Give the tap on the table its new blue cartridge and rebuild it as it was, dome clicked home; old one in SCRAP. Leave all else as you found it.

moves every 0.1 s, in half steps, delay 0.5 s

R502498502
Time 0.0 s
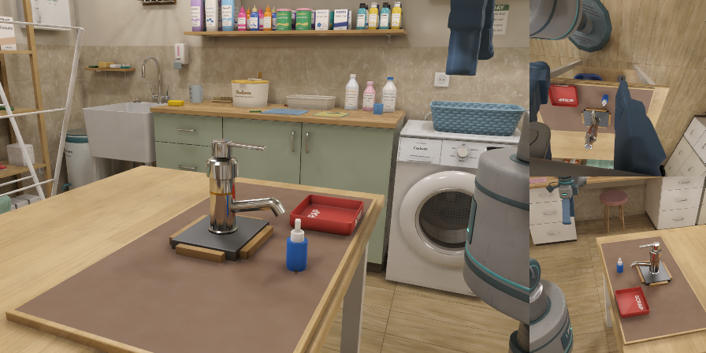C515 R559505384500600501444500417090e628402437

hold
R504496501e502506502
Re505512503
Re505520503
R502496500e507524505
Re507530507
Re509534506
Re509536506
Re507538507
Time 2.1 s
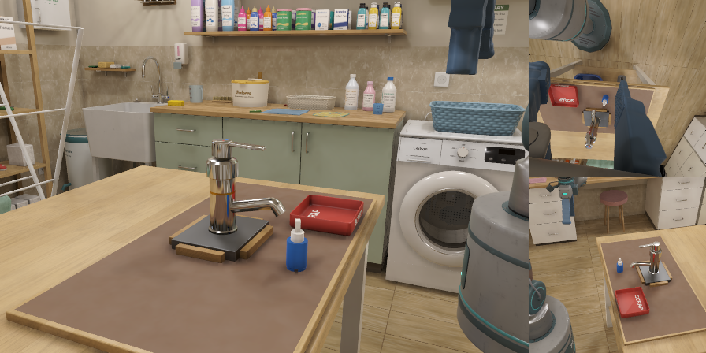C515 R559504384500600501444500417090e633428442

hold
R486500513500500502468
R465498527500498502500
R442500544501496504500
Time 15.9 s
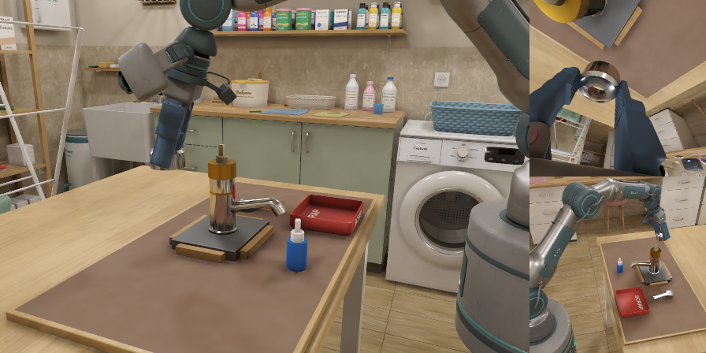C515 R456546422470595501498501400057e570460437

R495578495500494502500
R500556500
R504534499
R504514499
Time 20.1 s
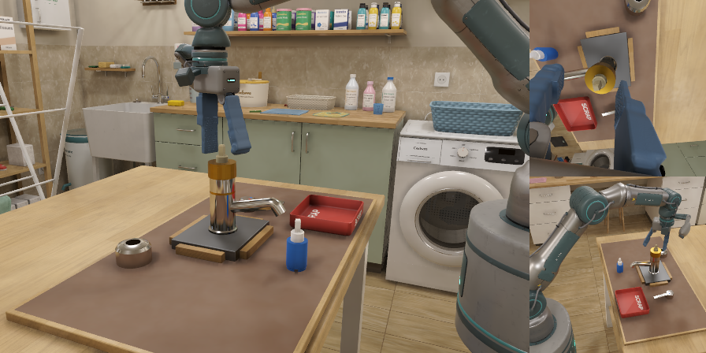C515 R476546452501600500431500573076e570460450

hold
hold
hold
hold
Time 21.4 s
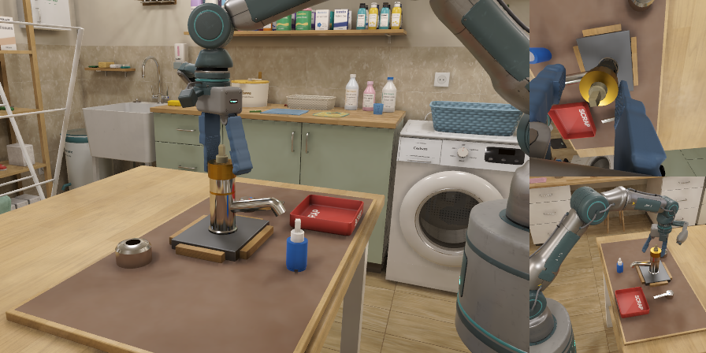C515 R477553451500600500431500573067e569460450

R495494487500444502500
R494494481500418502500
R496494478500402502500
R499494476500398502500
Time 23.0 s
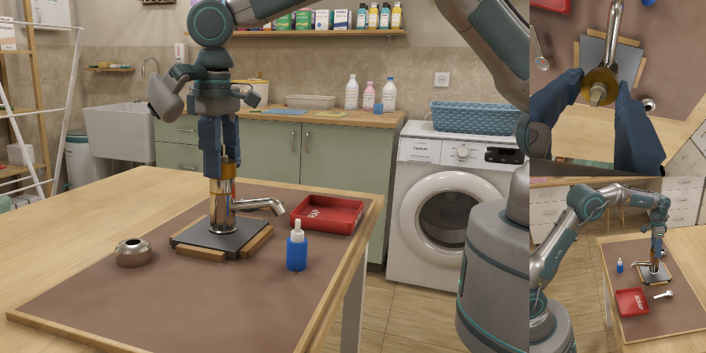C515 R479553439500600500473500404052e571458444

R524496518502396500500
R520496520502396500500
R515496524502398500500
R511496524502398500500
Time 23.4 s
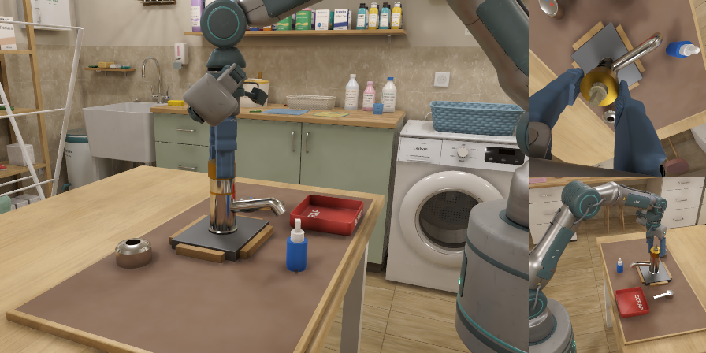C515 R484553440499600500539500408052e574456445

R505494525502396502500
R501494524502396502500
R496494523500402502500
R494492520500412502500
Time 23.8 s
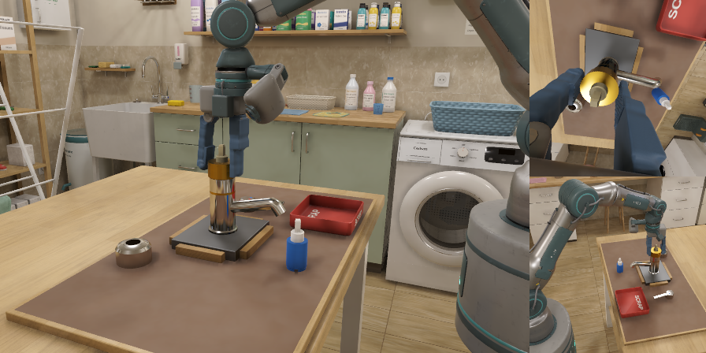C515 R487553443500600499592500461052e577453446

R493490516500430502500
R496490509500452502500
R497490507500472502500
hold
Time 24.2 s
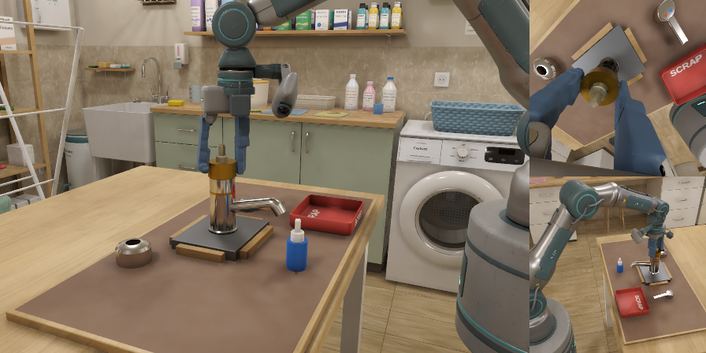C515 R487553448501600500590499544052e577453448

R502490502500498502500
hold
hold
R502490502500500502514
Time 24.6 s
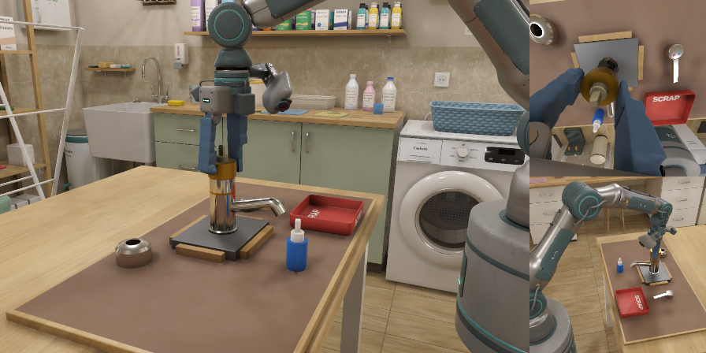C515 R486553450501600500567499574052e576454449

hold
hold
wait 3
R506500499500512500500
R512504498500530500500
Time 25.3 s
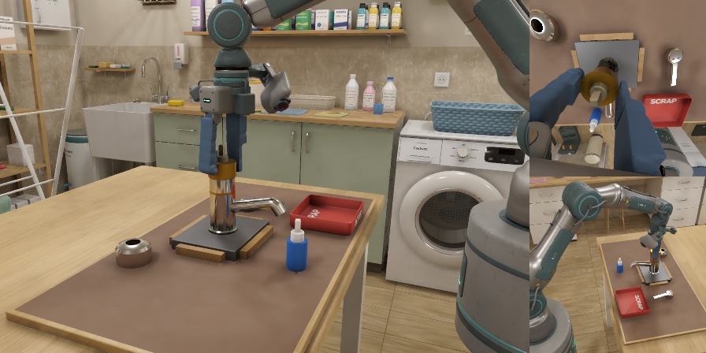C515 R486552451500600500565500576062e576454449

R517504493500556500500
R518500486500582500500
R514496479500596500500
R509498474500602500500
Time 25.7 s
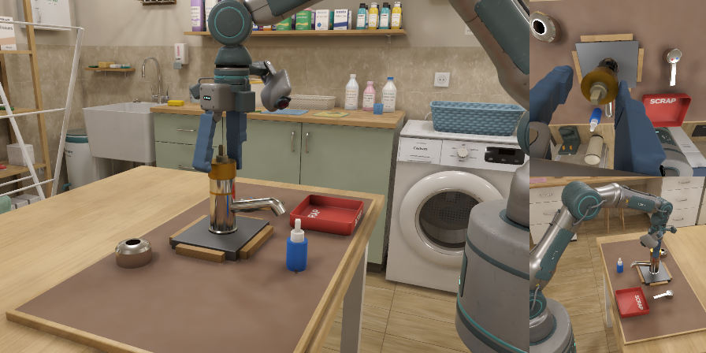C515 R486552451500600500565500576066e576454449

R503498473498604500500
R499496474498604500500
R495496476500604500500
R491498477500602500500
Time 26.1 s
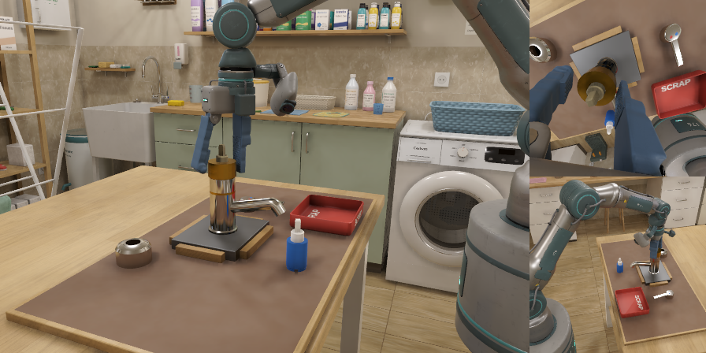C515 R488553449500600500589500545066e577453449

R486498480498602500500
R481496485498604500500
R478496490500604500500
R478498492500602500500
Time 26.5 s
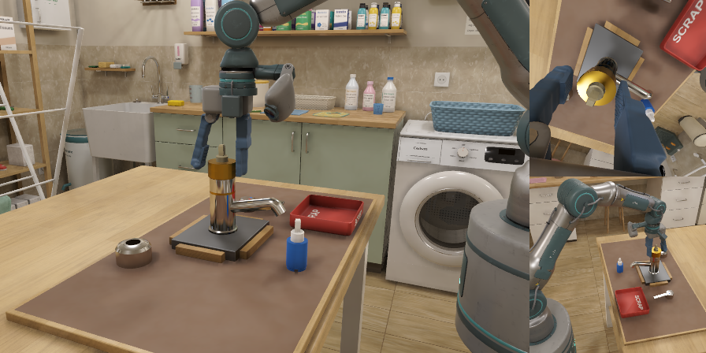C515 R489553443500600500596500471066e578453446

R477496496500602502500
R476496505500604500500
R478496511500604500500
R478498514500604502500
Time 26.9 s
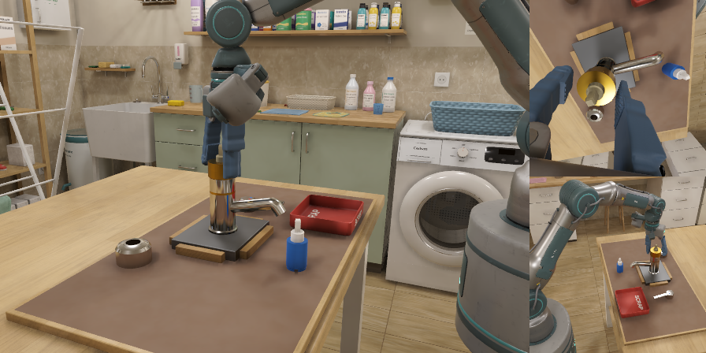C515 R485553439500600500548500412066e575455444

R483496516500602502500
R487496519500602500500
R491498524500604500500
R493498528500604502500
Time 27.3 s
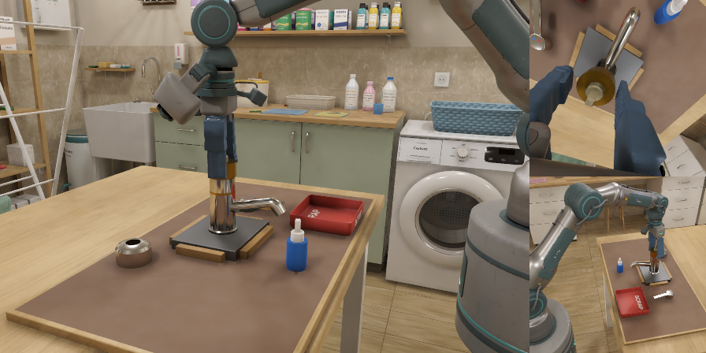C515 R480553438501600500474501403066e570459444

R502496528500602502500
R507496525500602500500
R511496522500598500500
R514498520500590500500
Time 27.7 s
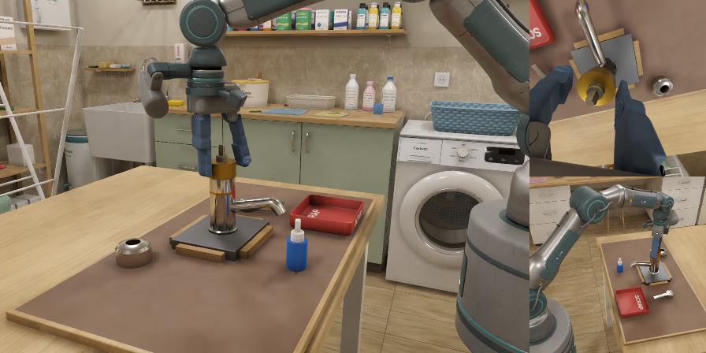C515 R475553442501600500414501449066e567462445

R515496515500572500500
R514496507500548500500
R509498502500528500500
R506498501
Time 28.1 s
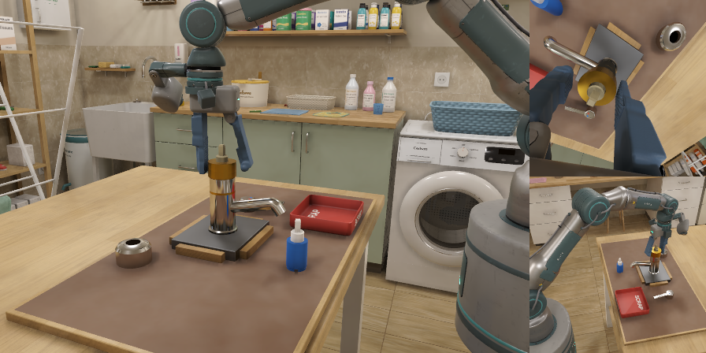C515 R474553447500600500403500523066e567463448

hold
hold
R502496500500500500460
R502496500500500500460
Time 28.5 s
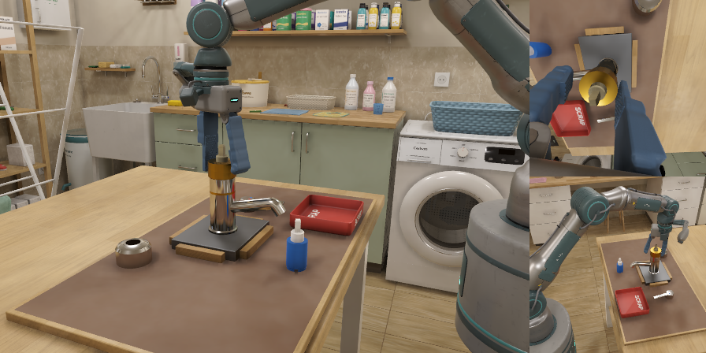C515 R477553450500600500430500571066e569460449

R504498501500500500460
R504498501
R502496502500500500460
R502496502500500500490
R502496500500488500490
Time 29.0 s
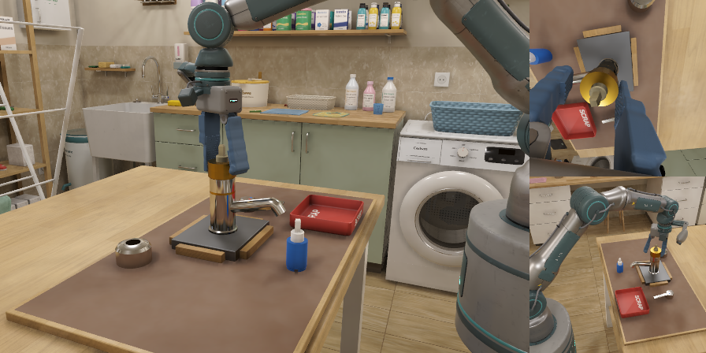C515 R477553450500600500432500573066e569460449

R499496494500468500490
R496496491500444500500
R495496485500420500500
R496496480500404502500
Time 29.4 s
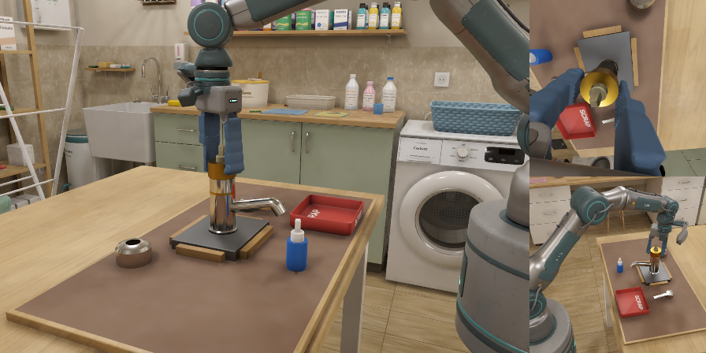C515 R477553450500600500432500573052e569460449

R500496478500398502500
R504496477500396502500
R508496478500396502500
R512496479500398502500
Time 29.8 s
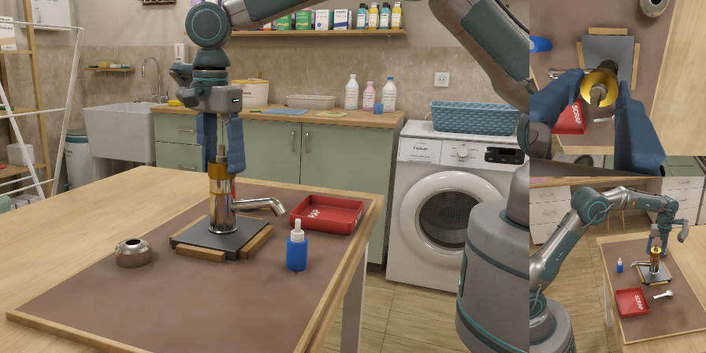C515 R476553449500600500413500549052e568462449

R516496480498398502500
R519496484498398500500
R522496487498396500500
R525496491498396500500
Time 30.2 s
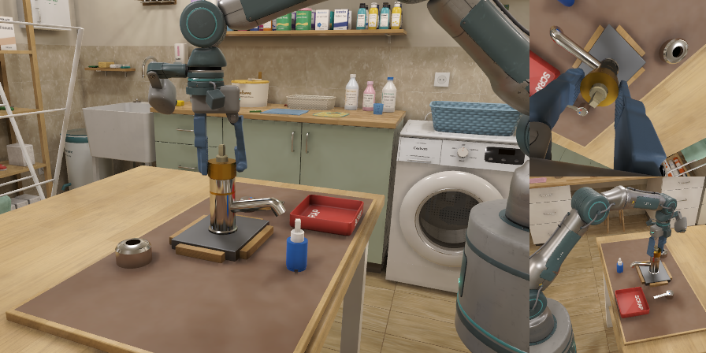C515 R475553445501600500401501485052e567462447

R525496495498398500500
R526496499498398500500
R525496503498398500500
R524496507498398500500
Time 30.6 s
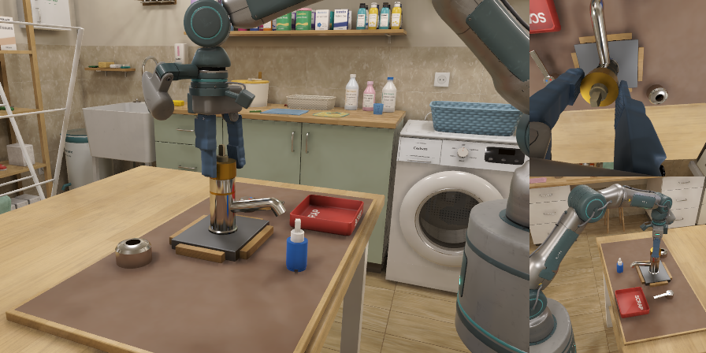C515 R478553440500600501447501415052e570459445

R523496512500396500500
R520496516500396500500
R518496519500396500500
R512496520500398500500
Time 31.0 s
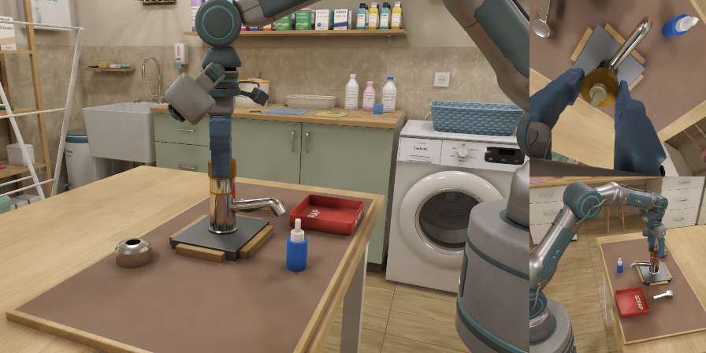C515 R482553439500600501511501401052e573457444

R509496523502398500500
R505496524502396500500
R500496522502396502500
R496494521500402502500
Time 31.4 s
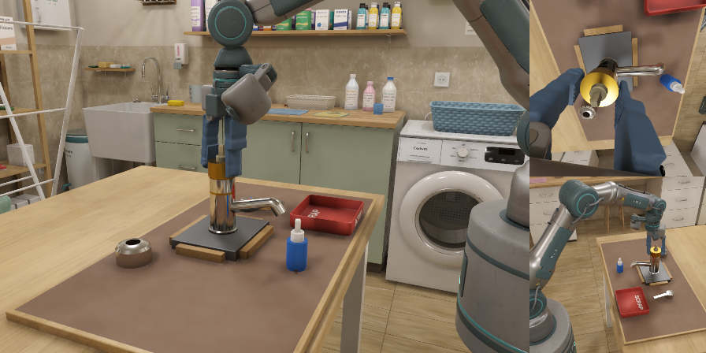C515 R487553442500600500583500444052e577453446

R493492518500410502500
R494492513500428502500
R496492509500450502500
R499490504500472502500
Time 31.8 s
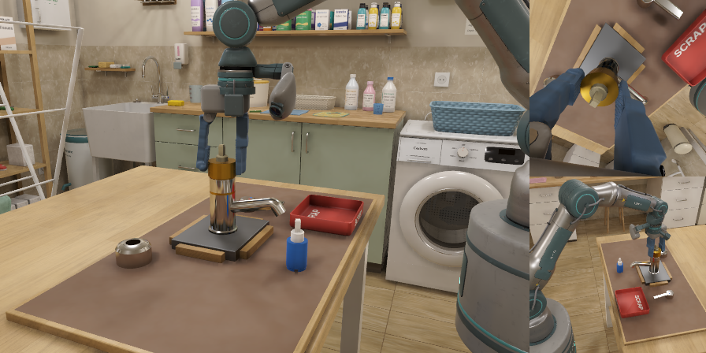C515 R488553446500600500600500508052e577453448

R502490502500488502500
hold
hold
R504490499500500502514
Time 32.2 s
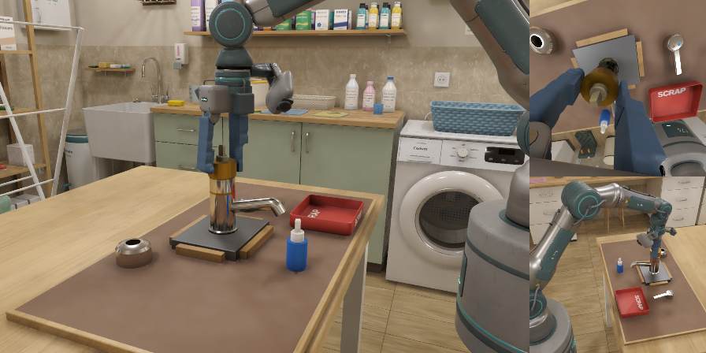C515 R486553450501600500575500567052e576454449

hold
hold
hold
R502502502500504500500
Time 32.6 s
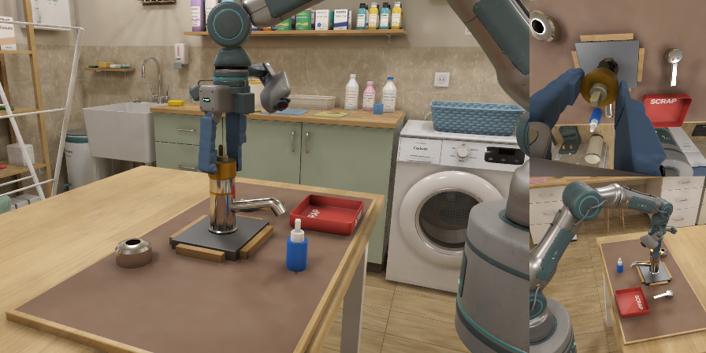C515 R486553451501600500565500576052e576454449

R508504500500520500500
R516504497500542500500
R518500490500570500500
R515496481500592500500
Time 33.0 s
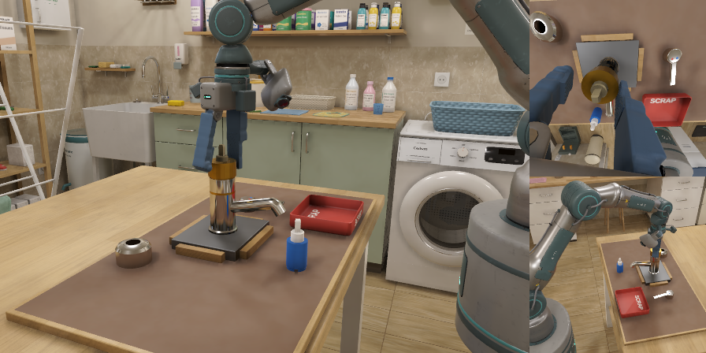C515 R486551450500600500565500576066e576454449

R511498475500600500500
R507498474500602500500
R501498475498604500500
R497496474498604500500
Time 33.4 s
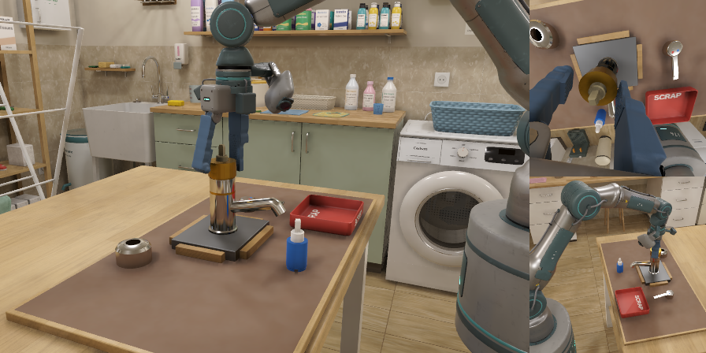C515 R487553450500600500576500565066e577453449

R491496475498604500500
R487496478500602500500
R484498483500602500500
R481498485498604500500
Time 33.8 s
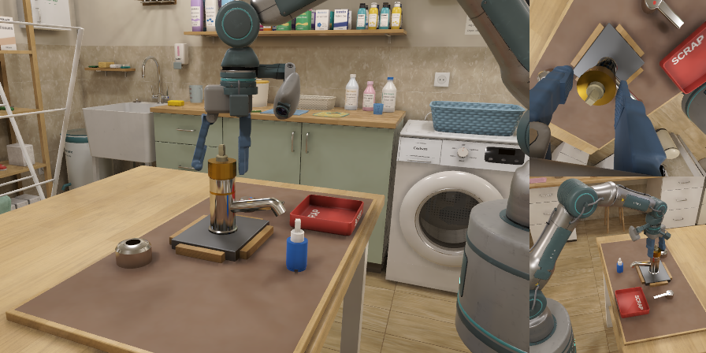C515 R489553445500600501599500490066e578452447

R478498492498604500500
R477496496500604500500
R476496501500602500500
R477498507500602500500
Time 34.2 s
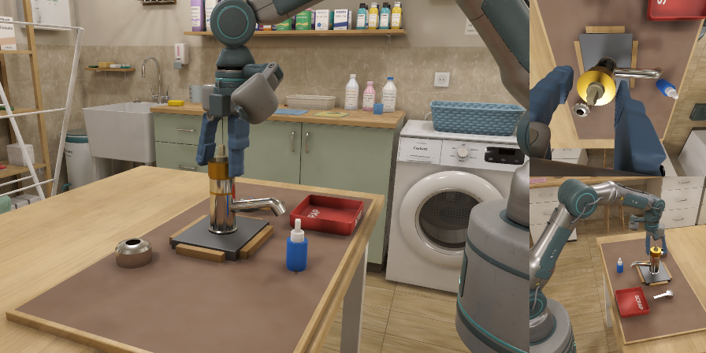C515 R487552440500600500571500430066e576454445

R478496513500604502500
R481496516500604502500
R485496519500602500500
R488498523500602500500
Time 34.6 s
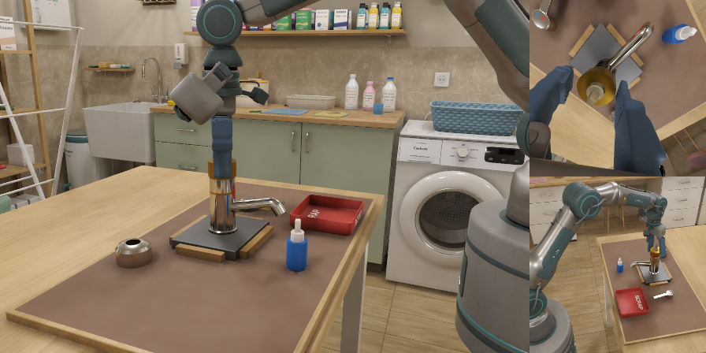C515 R482552438501600500502500400066e572457444

R493498524500604500500
R497496527500604502500
R504496528500602500500
R509496525500602500500
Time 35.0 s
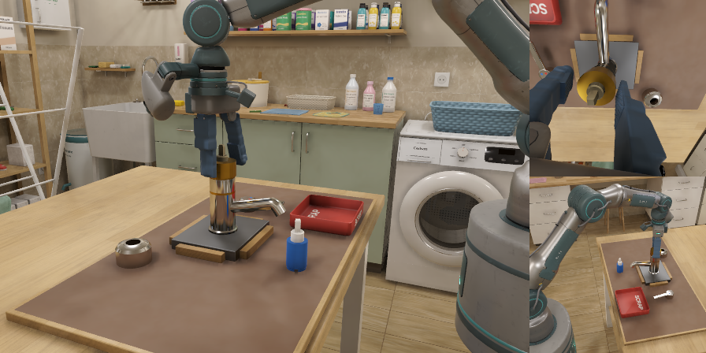C515 R476552441500600500425500433066e567462445

R513496522500594500500
R516496517502582500500
R515496511502560500500
R511498504500538500500
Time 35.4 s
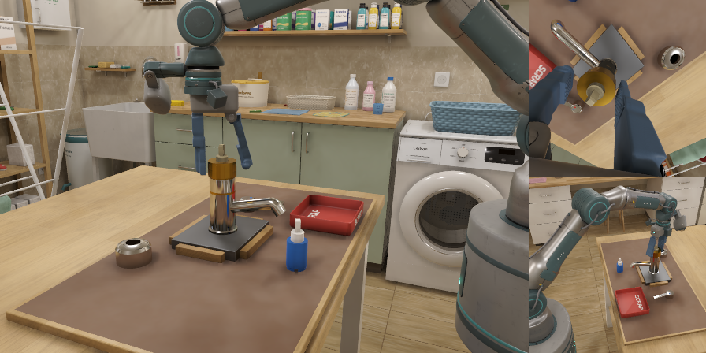C515 R474553446500600500400500504066e567463448

R508498500500518500500
hold
R504496499500500500500
hold
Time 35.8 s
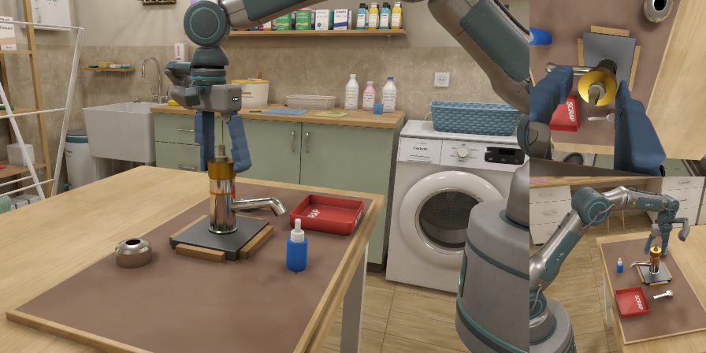C515 R476552450500600500420500560066e568461449

R502496502500500500460
R502496502500500500460
R504498501500500500460
R502498502500500500460
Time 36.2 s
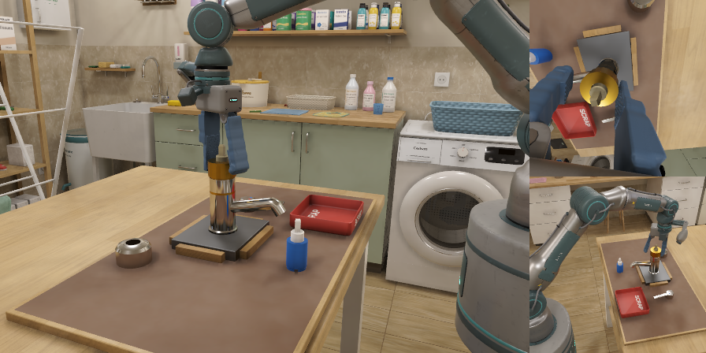C515 R477553450500600500432500573066e569460449

R502498500500496500490
R499498496500480500490
R498496492500458500490
R495496487500430500500
R494496481500410502500
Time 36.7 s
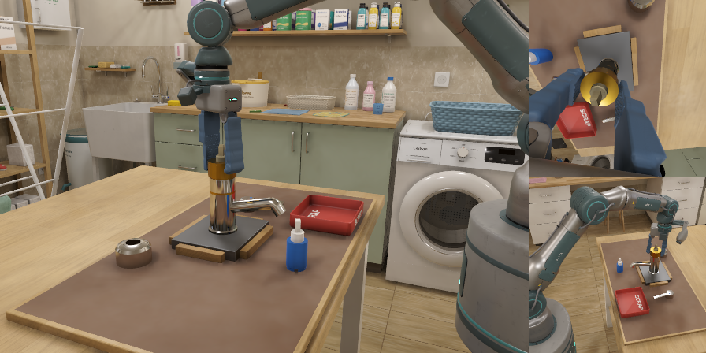C515 R477552450500600500432500573052e569460449

R498496478498400502500
R502496477498398502500
R506496478498396502500
R510496478498396502500
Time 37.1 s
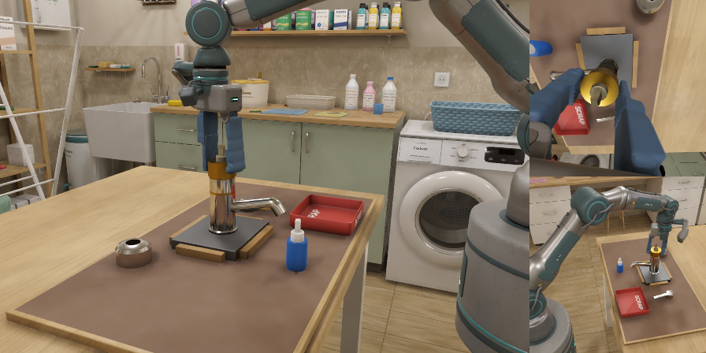C515 R476552450500600500421500562052e568461449

R515496481498398500500
R517496482498398500500
R522496486498396500500
R524496489498396500500
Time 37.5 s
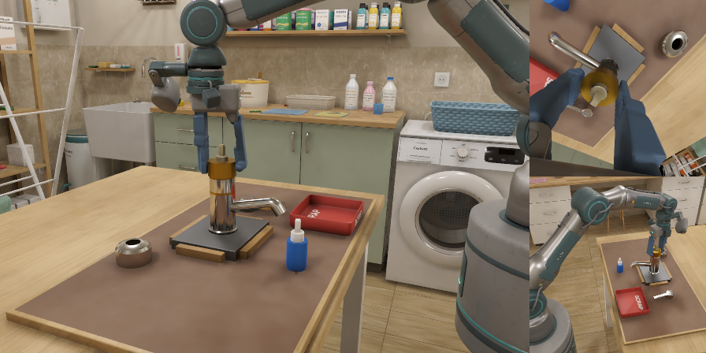C515 R475552445501600500400501495052e567462447

R525496493498398500500
R526496497498398500500
R527496501498398500500
R525496505498398500500
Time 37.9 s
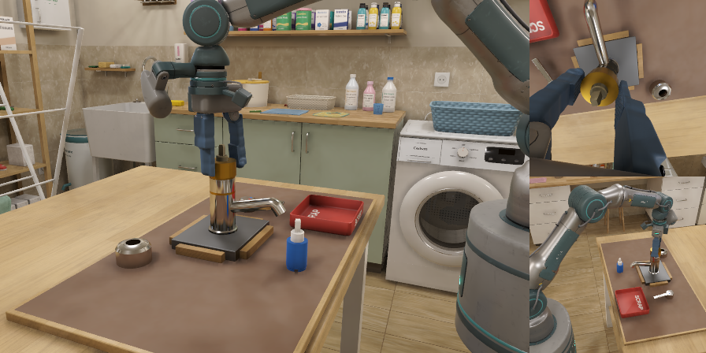C515 R477552441500600501432501427052e569461445

R524496509498396500500
R521496514500396500500
R518496517500398500500
R516496519500398500500
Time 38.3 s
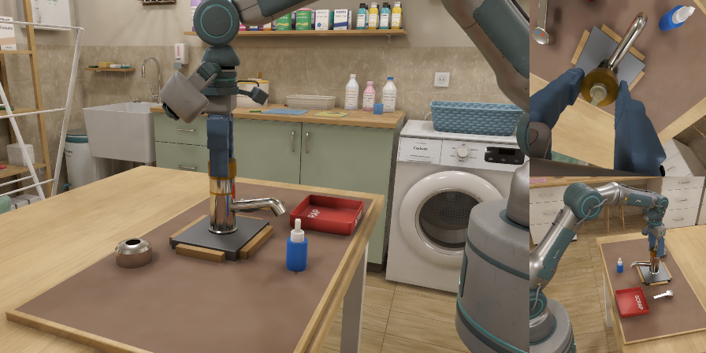C515 R482552439500600501502501400052e572457444

R511496522500396500500
R507496523502396500500
R502496522502396500500
R498496523502398502500
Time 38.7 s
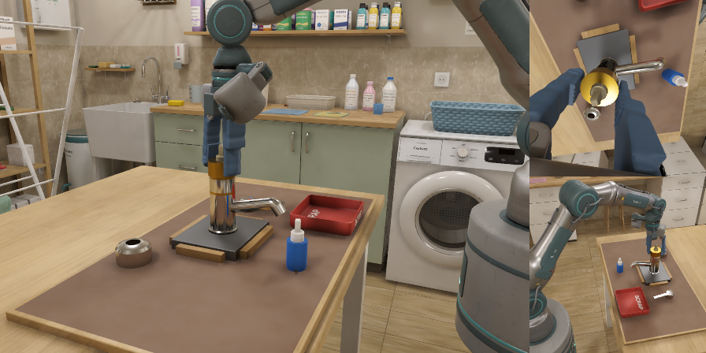C515 R486552441500600500571500429052e576454445

R496494519502406502500
R495492515500418502500
R496492511500440502500
R497492507500460502500
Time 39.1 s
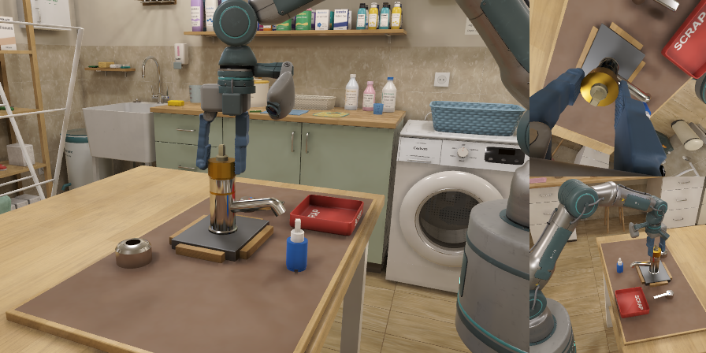C515 R488552446500600500600500498052e577453447

R500492502500480502500
hold
hold
R504492499500500502514
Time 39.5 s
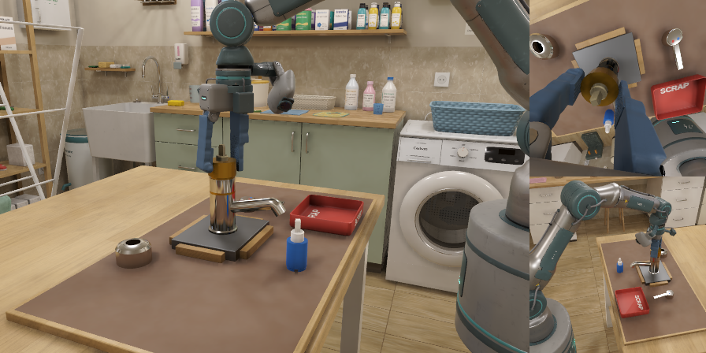C515 R486552450501600500578500562052e576454449

hold
hold
hold
hold
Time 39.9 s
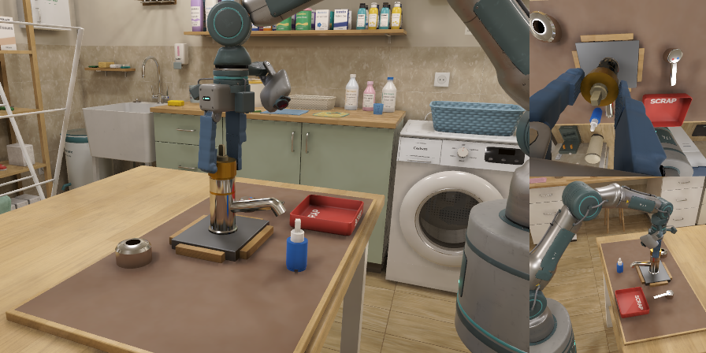C515 R486552451501600500565500576051e576454449

hold
R502498502500504500500
R508500500500520500500
R516504497500542500500
R518502488500570500500
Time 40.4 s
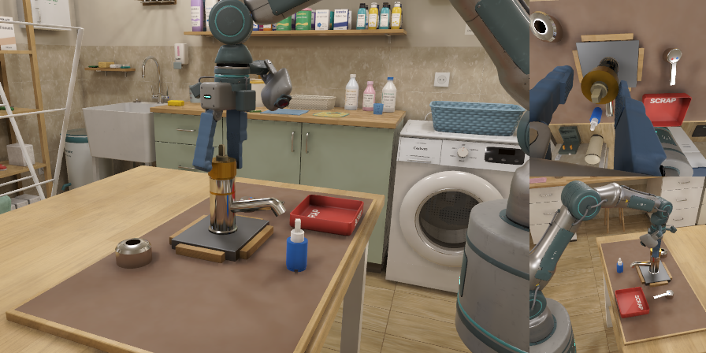C515 R486551450500600500565500576066e576454449

R515498481500592500500
R511496475500600500500
R507498474500602500500
R501498475498604500500
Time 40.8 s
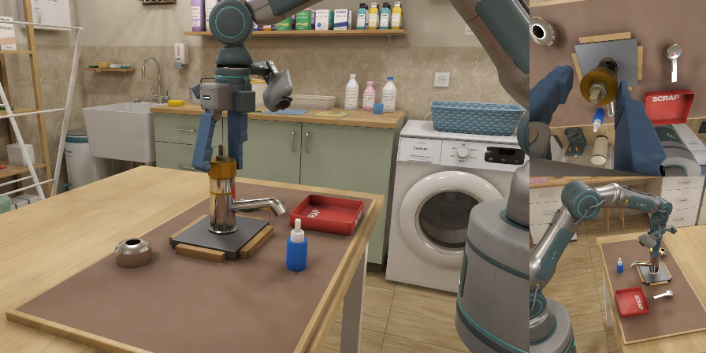C515 R487552450500600500576500565066e577453449

R497498476498604500500
R491496477500604500500
R487496478500604500500
R484498481498602500500
